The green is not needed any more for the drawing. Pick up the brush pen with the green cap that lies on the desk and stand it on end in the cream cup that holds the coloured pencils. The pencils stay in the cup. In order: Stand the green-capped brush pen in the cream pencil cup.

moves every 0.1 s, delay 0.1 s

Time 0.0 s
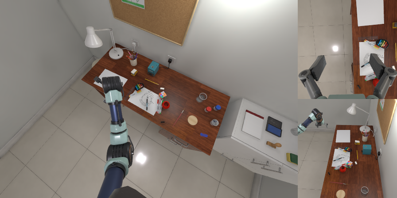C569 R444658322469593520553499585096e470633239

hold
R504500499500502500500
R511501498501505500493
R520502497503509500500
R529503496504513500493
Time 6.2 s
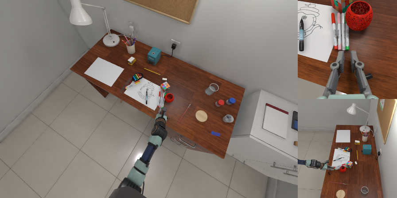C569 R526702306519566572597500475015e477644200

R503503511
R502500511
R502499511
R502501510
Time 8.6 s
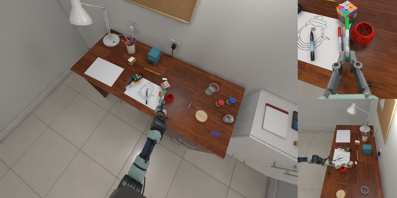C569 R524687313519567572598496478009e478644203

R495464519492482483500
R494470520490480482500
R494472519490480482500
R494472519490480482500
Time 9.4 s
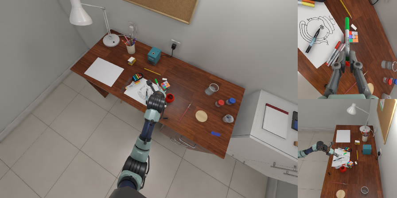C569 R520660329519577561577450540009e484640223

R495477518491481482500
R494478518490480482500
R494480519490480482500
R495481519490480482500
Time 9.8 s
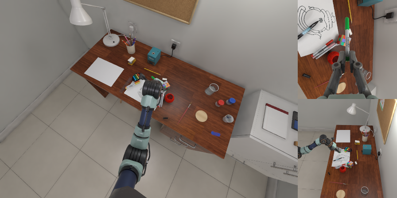C569 R517650337523580555545441567009e486634235

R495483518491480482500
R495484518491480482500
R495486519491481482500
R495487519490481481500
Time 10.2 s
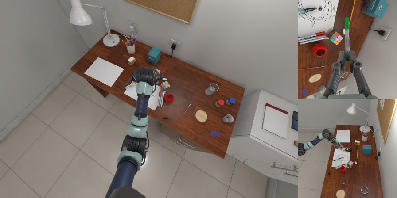C569 R515642345529581551506446584009e485628246

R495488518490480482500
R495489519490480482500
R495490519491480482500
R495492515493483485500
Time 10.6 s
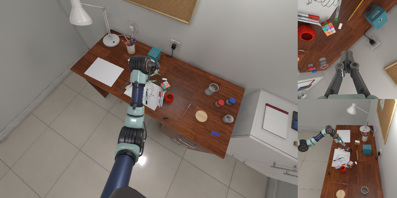C569 R513637353537580548467463587000e483621255

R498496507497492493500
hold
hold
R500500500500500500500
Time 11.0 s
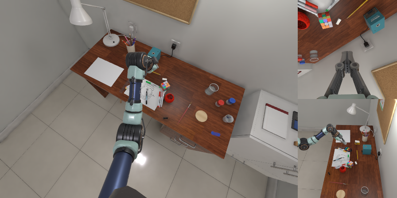C569 R513636356539579548454471584000e482619258

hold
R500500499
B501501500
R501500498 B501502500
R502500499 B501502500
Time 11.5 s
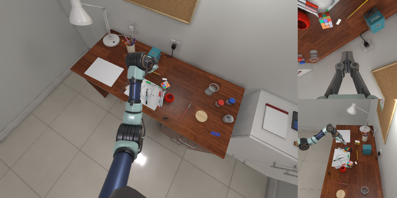C569 R513636356539579548454472584000e482619258

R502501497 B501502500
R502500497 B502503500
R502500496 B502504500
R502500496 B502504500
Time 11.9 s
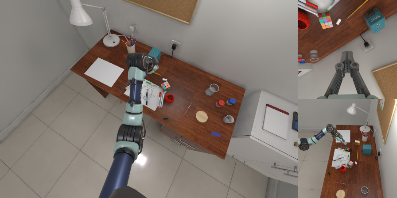C569 R513636355539579548454471584000e482620257

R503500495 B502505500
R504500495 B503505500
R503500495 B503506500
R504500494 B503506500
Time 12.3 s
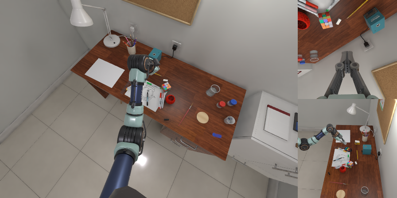C569 R515636353539579548454471584000e483621255

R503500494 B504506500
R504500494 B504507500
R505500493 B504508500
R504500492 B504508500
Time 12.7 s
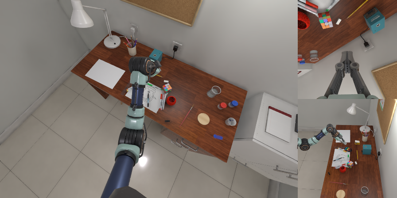C569 R516636350539579548454471584000e483623254

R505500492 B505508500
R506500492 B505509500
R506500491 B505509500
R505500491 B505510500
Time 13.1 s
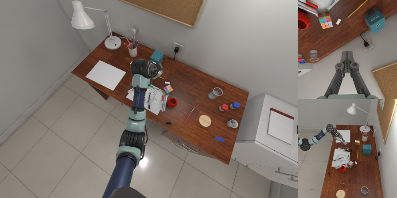C569 R518636347539579548454471584000e484624251

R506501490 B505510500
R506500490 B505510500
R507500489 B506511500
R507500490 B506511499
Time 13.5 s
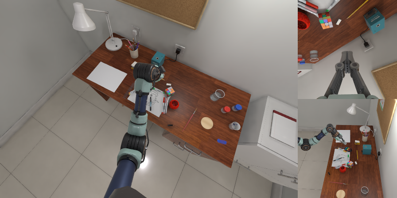C569 R521636342539579548454471584000e485627248

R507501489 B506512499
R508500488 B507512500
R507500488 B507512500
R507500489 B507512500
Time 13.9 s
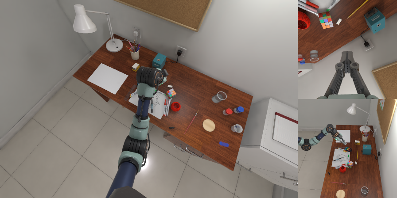C569 R524636337539579548454471584000e486629245

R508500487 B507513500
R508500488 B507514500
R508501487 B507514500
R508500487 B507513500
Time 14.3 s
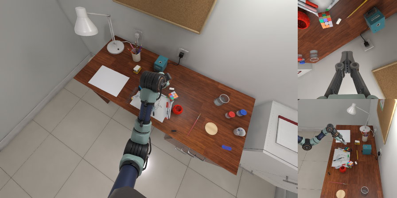C569 R527636332539578548454471584000e487631241

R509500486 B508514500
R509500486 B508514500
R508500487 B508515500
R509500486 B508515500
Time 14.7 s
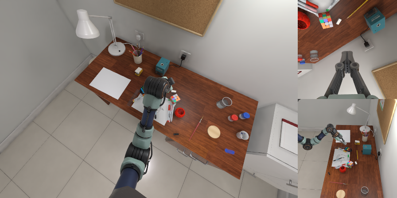C569 R531636326539578548454471584000e488633237

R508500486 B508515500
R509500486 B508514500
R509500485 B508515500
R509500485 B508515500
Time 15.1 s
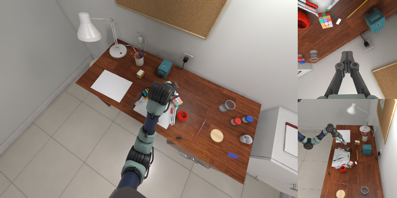C569 R534636319539578548454471584000e489635233

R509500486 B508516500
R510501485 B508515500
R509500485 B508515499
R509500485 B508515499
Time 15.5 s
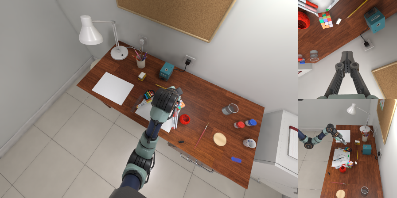C569 R538636313539578548454471584000e490636229

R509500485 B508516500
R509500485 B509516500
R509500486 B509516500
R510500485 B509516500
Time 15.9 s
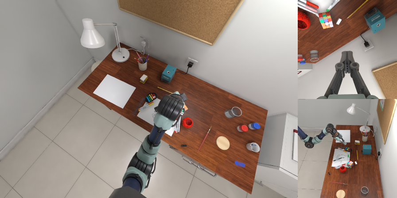C569 R542636306539579548454471584000e491638226

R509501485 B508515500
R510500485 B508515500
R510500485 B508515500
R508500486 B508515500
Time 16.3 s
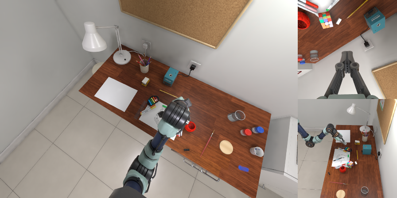C569 R546636299539578548454471584000e491639222

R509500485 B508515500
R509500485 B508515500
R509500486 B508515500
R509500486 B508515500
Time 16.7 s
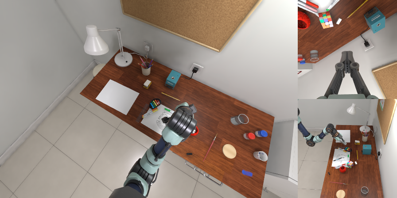C569 R550636293539579548454471584000e492640219

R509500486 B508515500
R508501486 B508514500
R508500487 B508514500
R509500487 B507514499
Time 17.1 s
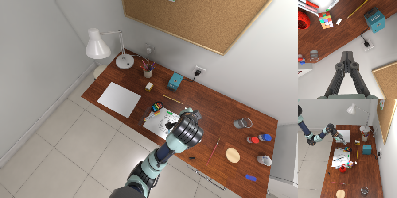C569 R553636287539579548454471584000e492640216

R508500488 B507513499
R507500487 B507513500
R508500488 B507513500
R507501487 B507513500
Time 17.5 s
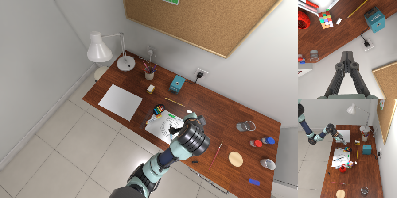C569 R557636281539578548454471584000e493641213

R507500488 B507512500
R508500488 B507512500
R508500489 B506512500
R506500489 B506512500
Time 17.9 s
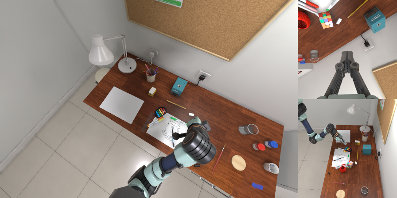C569 R560636276539579548454471584000e493641211

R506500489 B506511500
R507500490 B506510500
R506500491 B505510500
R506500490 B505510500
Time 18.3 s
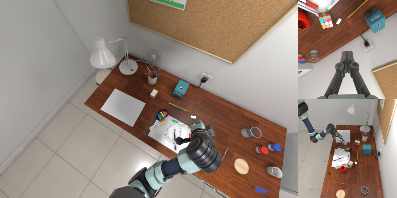C569 R563636271539578548454471584000e494641210

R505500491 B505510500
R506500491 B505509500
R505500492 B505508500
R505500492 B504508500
